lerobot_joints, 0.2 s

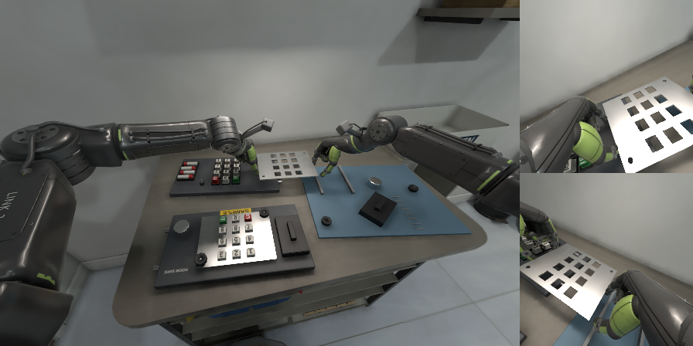R joints 91 34 -91 73 99 -49 19, 618 -89 75, -14 31 -94, 91 41 0, 29, tips 15 16 124, 15 77 126, 6 43 74, -10 40 66, -21 39 60. L joints 98 39 -100 97 60 -60 92, 594 116 73, 9 -33 -94, -96 -27 1, 29, tips 14 -16 125, 15 -76 126, 6 -43 74, -10 -40 66, -21 -39 60. Torso joints 291. Base. Head 10 41. Camera 107 15 468, 74 14 -65, 18 -98 0
{"right_j1.pos": 91.3, "right_j2.pos": 33.5, "right_j3.pos": -91.0, "right_j4.pos": 73.4, "right_j5.pos": 98.7, "right_j6.pos": -49.3, "right_j7.pos": 19.5, "right_grip.pos": 30, "right_thumb_x.pos": 15.1, "right_thumb_y.pos": 16.4, "right_thumb_z.pos": 124.2, "right_index_x.pos": 14.9, "right_index_y.pos": 76.6, "right_index_z.pos": 125.7, "right_middle_x.pos": 6.2, "right_middle_y.pos": 43.4, "right_middle_z.pos": 74.1, "right_ring_x.pos": -9.5, "right_ring_y.pos": 40.0, "right_ring_z.pos": 66.0, "right_little_x.pos": -21.3, "right_little_y.pos": 38.9, "right_little_z.pos": 59.8, "left_j1.pos": 98.3, "left_j2.pos": 38.6, "left_j3.pos": -100.5, "left_j4.pos": 97.5, "left_j5.pos": 60.3, "left_j6.pos": -59.7, "left_j7.pos": 92.0, "left_grip.pos": 30, "left_thumb_x.pos": 14.1, "left_thumb_y.pos": -16.4, "left_thumb_z.pos": 124.7, "left_index_x.pos": 15.2, "left_index_y.pos": -76.4, "left_index_z.pos": 125.9, "left_middle_x.pos": 6.4, "left_middle_y.pos": -43.5, "left_middle_z.pos": 73.8, "left_ring_x.pos": -9.6, "left_ring_y.pos": -40.0, "left_ring_z.pos": 66.2, "left_little_x.pos": -20.8, "left_little_y.pos": -39.4, "left_little_z.pos": 59.6, "t1.pos": 290.6, "forward.pos": 0.0, "left.pos": 0.0, "turn_left.pos": 0.0, "pan.pos": 10.3, "tilt.pos": 40.7}

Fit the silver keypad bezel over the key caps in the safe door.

{"right_j1.pos": 92.1, "right_j2.pos": 28.5, "right_j3.pos": -92.9, "right_j4.pos": 74.5, "right_j5.pos": 95.3, "right_j6.pos": -47.4, "right_j7.pos": 26.7, "right_grip.pos": 30, "right_thumb_x.pos": 15.3, "right_thumb_y.pos": 16.8, "right_thumb_z.pos": 124.5, "right_index_x.pos": 18.1, "right_index_y.pos": 77.6, "right_index_z.pos": 126.2, "right_middle_x.pos": 6.2, "right_middle_y.pos": 43.4, "right_middle_z.pos": 74.5, "right_ring_x.pos": -9.5, "right_ring_y.pos": 40.0, "right_ring_z.pos": 66.1, "right_little_x.pos": -21.5, "right_little_y.pos": 38.9, "right_little_z.pos": 60.1, "left_j1.pos": 97.8, "left_j2.pos": 44.9, "left_j3.pos": -100.3, "left_j4.pos": 99.2, "left_j5.pos": 61.7, "left_j6.pos": -56.8, "left_j7.pos": 86.7, "left_grip.pos": 30, "left_thumb_x.pos": 21.6, "left_thumb_y.pos": -16.5, "left_thumb_z.pos": 125.1, "left_index_x.pos": 16.5, "left_index_y.pos": -76.5, "left_index_z.pos": 126.1, "left_middle_x.pos": 5.9, "left_middle_y.pos": -43.8, "left_middle_z.pos": 74.0, "left_ring_x.pos": -9.7, "left_ring_y.pos": -40.8, "left_ring_z.pos": 65.8, "left_little_x.pos": -20.6, "left_little_y.pos": -39.4, "left_little_z.pos": 59.6, "t1.pos": 294.8, "forward.pos": 0.0, "left.pos": 0.0, "turn_left.pos": 0.0, "pan.pos": 10.2, "tilt.pos": 40.7}
